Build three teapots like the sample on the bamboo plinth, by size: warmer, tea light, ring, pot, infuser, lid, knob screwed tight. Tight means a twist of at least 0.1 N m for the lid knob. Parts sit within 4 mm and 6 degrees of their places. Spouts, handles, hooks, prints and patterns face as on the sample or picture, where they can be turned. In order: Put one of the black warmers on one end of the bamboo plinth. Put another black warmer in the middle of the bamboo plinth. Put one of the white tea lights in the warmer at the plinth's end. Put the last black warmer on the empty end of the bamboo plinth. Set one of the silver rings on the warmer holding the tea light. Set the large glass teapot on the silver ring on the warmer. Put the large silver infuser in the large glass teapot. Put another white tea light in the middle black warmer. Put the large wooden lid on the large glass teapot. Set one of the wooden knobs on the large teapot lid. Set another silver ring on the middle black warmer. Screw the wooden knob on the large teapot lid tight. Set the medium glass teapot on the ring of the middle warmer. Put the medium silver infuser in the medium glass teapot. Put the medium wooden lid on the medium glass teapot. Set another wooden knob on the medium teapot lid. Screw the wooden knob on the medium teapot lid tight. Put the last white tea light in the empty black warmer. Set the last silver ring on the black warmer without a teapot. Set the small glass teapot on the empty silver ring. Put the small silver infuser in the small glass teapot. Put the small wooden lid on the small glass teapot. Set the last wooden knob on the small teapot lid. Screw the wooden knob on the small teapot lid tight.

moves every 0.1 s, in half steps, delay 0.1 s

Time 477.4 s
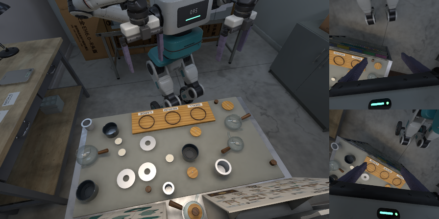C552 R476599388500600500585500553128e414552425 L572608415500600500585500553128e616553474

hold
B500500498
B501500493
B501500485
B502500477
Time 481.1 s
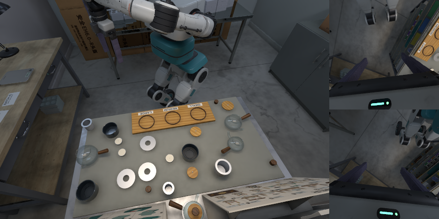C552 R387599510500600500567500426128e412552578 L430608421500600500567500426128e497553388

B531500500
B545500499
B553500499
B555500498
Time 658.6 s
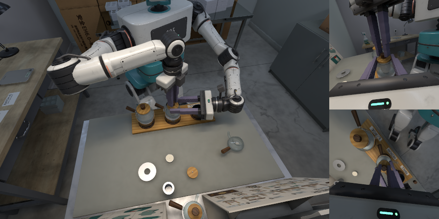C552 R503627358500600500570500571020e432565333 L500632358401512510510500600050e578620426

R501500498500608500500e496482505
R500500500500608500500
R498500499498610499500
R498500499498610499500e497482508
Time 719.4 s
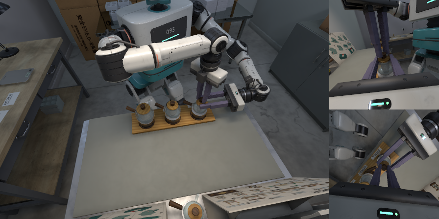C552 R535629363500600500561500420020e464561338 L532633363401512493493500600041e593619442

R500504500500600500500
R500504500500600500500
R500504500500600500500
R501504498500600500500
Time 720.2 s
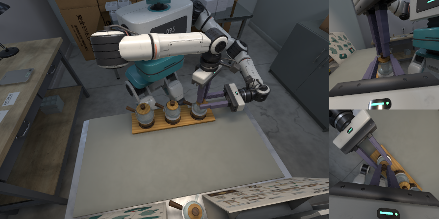C552 R535629363500600501426501433020e463552341 L532633363401512493493500600041e593619442

R499504497499600502500
R499504497500600500500
R499504497499602502500e503472518
R499504497499600502500
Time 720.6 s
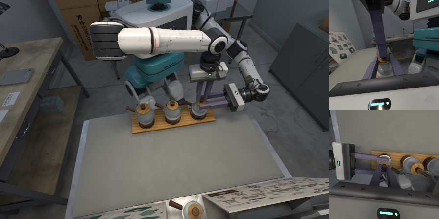C552 R535629363501600501400501501020e463548343 L532633363401512493493500600041e593619442

R499504497497600501500
R499504497497600501500
R499504497499594502500
R499504497500560500500
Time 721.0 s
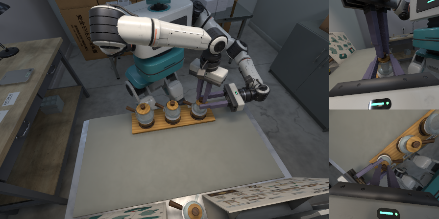C552 R535629363500600500427500568020e464542347 L532633363401512493493500600041e593619442

hold
hold
hold
R500500500500500500500
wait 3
R500500500500500500510
R500500500500500500509
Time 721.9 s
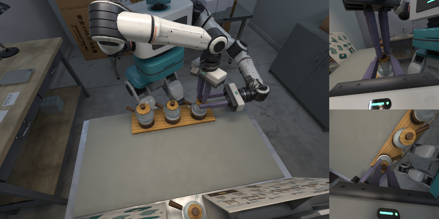C552 R535629363501600500440500580020e464540349 L532633363401512493493500600041e593619442

hold
hold
R501500498500484500500
R499502497499444502500
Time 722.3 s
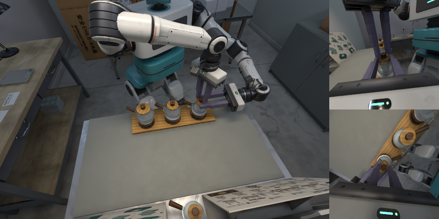C552 R535629363501600500440500580029e464540349 L532633363401512493493500600041e593619442

R498504499499408502500
R500502500500396500500
R500500500500394500500
R498500499500394500500
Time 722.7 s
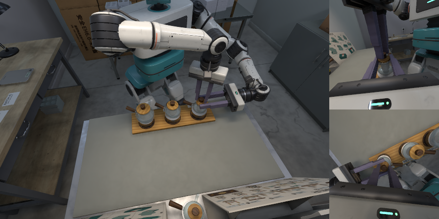C552 R535629363500600500406500534029e464545345 L532633363401512493493500600041e593619442

R500500500500394500500
R500500500500394500500e497520489
R500500500500394500500
R500500500500394500500
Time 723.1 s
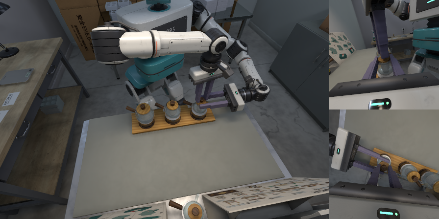C552 R535629363500600500410500456029e464551342 L532633363401512493493500600041e593619442

R500502500500394500500
R500500500502394501500
R500500500502394501500e500514494
R500500500500394500500
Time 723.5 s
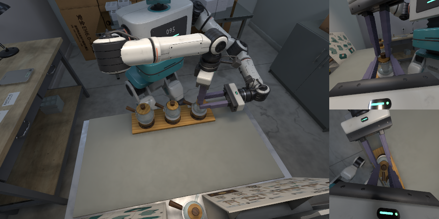C552 R535629363500600500470500405029e464556340 L532633363401512493493500600041e593619442

R500500500500394500500
R500500500500394500500
R500502500500396500500
R502500501500394500500
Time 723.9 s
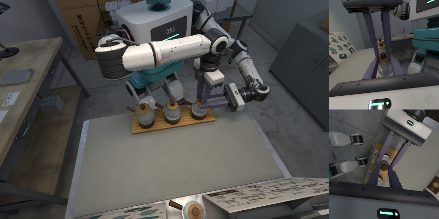C552 R535629363500600500547500412029e464560338 L532633363401512493493500600041e593619442

R500500500500394500500
R500500500500394500500e501512496
R500500500502394501500
R500500500500394500500
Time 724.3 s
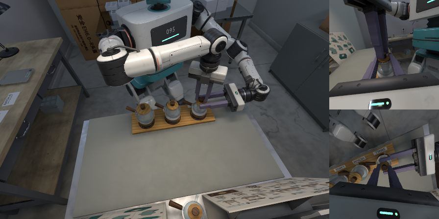C552 R535629363500600500596500472029e464563337 L532633363401512493493500600041e593619442

R500502500500394500500
R500500500500394500500
R500500500500394500500e504510499
R500500500500394500500
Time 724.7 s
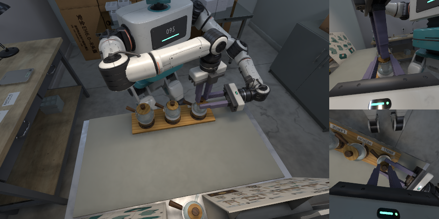C552 R535629363500600500587500550029e464567336 L532633363401512493493500600041e593619442

R500500500500394500500
R500502500500394500500
R500502500500410500500
R500502500499452502500
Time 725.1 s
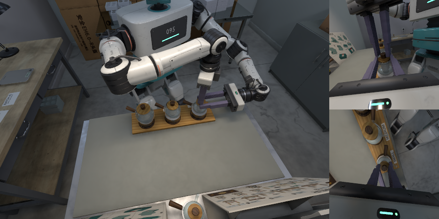C552 R535629363500600501524499597029e465570336 L532633363401512493493500600041e593619442

hold
R500498500498498499500
R500498500498500499485
hold
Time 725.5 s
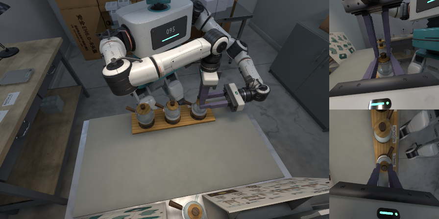C552 R535629363500600500503500600029e465571336 L532633363401512493493500600041e593619442

hold
hold
R500500500500504500500
R500500500501538498492e496490501
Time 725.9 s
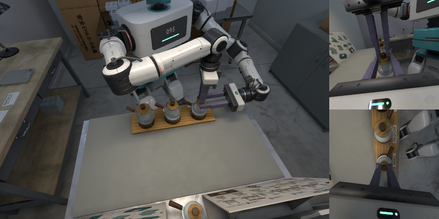C552 R535629363500600499503501600020e466571336 L532633363401512493493500600041e593619442

R500500500501580498500
R500500500500602500500
R501502498500608500500
R501502498500610500500e495482503
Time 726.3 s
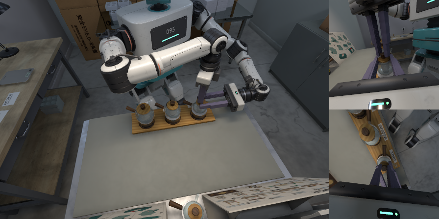C552 R535629363500600500551500586020e465569336 L532633363401512493493500600041e593619442

R499500497500610500500
R500500500500608500500
R500500500500608500500
R501500498498610499500
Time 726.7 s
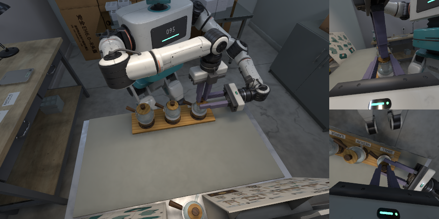C552 R535629363499600500598500522020e465565337 L532633363401512493493500600041e593619442

R499500497498610499500
R499502497498608499500e494480504
R499502497500608500500
R501502498498610499500
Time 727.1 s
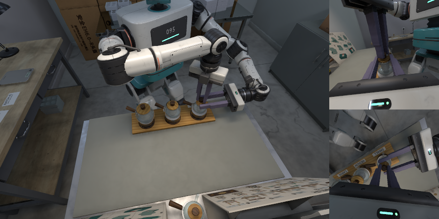C552 R535629363500600500582500443020e464562338 L532633363401512493493500600041e593619442

R499500497498610499500
R498500499498608499500
R498502499498610499500e499476508
R498502499499610502500
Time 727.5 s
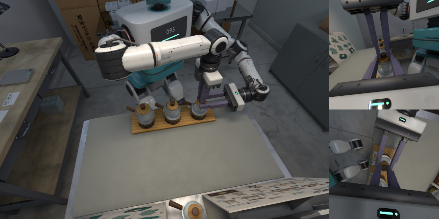C552 R535629363500600501514500401020e464559339 L532633363401512493493501600041e593619442

R499500497499608502500
R499500497497608501500
R498500499497610501500e500472513
R498500499499610502500
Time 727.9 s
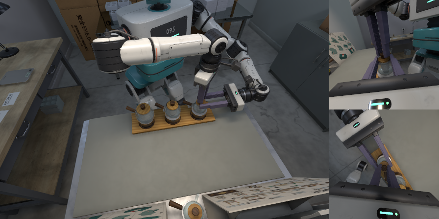C552 R535629363500600501437501422020e463554340 L532633363401512493493500600041e593619442

R500502500499608502500
R500502500499608502500
R500500500499610502500e502470520
R498500499499610502500
